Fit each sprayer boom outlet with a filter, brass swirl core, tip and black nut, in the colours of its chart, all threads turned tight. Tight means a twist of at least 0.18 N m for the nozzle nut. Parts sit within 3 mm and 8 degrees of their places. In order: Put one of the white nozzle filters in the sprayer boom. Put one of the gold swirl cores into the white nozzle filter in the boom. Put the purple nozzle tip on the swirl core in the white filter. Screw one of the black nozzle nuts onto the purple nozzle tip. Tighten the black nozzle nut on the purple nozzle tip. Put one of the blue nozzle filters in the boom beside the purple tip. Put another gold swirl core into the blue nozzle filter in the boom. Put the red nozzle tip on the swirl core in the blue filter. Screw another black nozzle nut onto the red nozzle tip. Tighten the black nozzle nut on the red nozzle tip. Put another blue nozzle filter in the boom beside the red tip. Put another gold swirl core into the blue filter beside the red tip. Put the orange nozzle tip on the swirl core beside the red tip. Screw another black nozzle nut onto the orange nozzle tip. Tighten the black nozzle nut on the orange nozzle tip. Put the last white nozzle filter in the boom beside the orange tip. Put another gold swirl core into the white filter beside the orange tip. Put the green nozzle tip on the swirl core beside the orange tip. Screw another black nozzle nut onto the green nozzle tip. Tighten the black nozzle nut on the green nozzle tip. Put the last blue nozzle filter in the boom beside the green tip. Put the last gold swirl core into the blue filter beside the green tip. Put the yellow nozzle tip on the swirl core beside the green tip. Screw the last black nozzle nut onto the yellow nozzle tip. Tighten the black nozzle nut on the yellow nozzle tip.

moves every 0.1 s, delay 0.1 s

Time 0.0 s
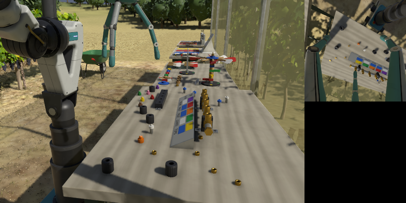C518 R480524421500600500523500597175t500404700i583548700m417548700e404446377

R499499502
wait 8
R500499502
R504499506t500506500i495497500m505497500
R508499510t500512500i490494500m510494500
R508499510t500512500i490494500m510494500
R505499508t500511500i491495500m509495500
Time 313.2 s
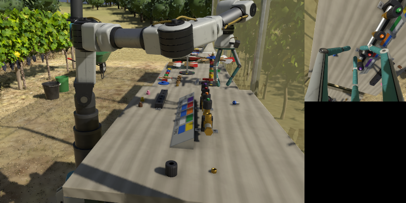C518 R574563501500600500402500521037t500475699i522512700m479512700e517512437

R504503508500475499500
R504504508500475499500
R505504507500475500500
R505504507500475500500
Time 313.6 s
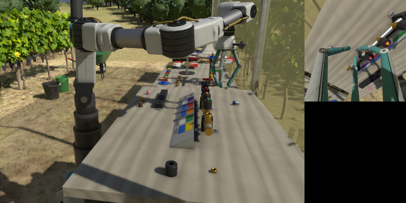C518 R576564503500600500400500493037t500475699i522512700m479512700e518512439

R505504508500475500500
R505504508500475500500
R505504508500476500500
R505504507500476500500
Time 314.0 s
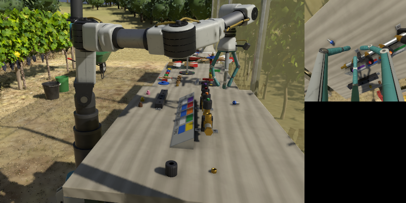C518 R578566506500600500406500465037t500475699i522512700m479512700e520512441

R504504507500475500500
R504504508500475499500
R505504508500475499500
R505504507500475500500
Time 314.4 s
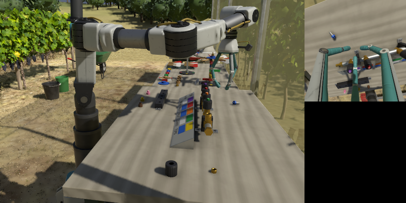C518 R580567507500600500418500443037t500475699i522512700m479512700e521513444

R505504507500475500500
R504503507500476500500
R502502506500483500500
hold
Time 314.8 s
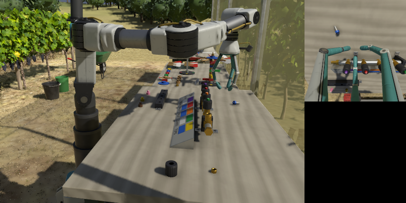C518 R582569510500600500439500421037t500475699i522512700m479512700e522513446

hold
R499499501
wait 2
R501500503500492499500
R503502505500484499500
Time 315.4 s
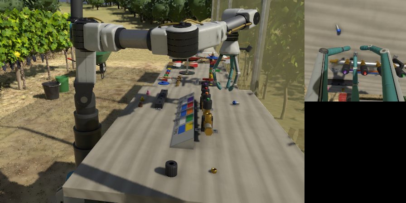C518 R583570510500600500443500418037t500475699i522512700m479512700e523513447

R504503506500478500500
R505504507500476500500
R505504507500476500500
R505504507500475500500
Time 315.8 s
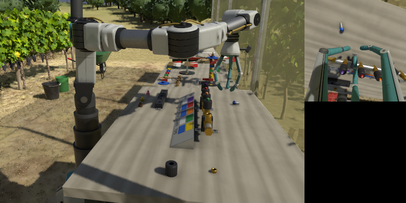C518 R584571512500600500458500409037t500475699i522512700m479512700e523514448

R504504507500475500500
R504504507500475500500
R504504508500475499500
R505504508500475499500
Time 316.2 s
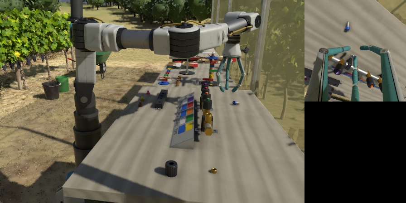C518 R586573514500600500488500401037t500475699i522512700m479512700e524514451

R505504507500475499500
R505504507500475500500
R505504508500475500500
R505504508500475500500
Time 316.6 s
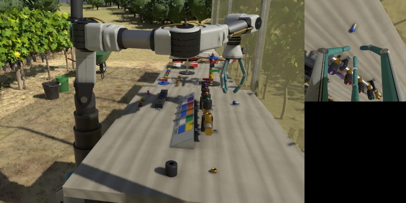C518 R588575516500600500517500401037t500475699i522512700m479512700e525514453

R505504507500475500500
R504504507500475500500
R504504507500476500500
R504504508500475500500
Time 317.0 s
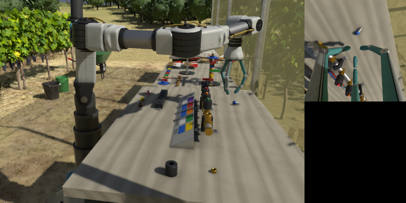C518 R590576518500600500540500409037t500475699i522512700m479512700e527515456

R504504507500475500500
R505504507500475499500
R505504507500475499500
R505504508500475499500
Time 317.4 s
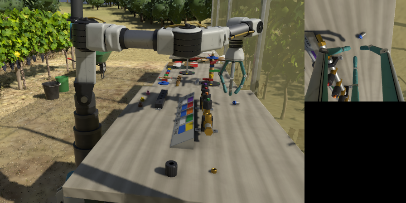C518 R592578520500600500564500423037t500475699i522512700m479512700e528515459

R504504507500475500500
R504504507500476500500
R504504507500476500500
R505505508500475500500
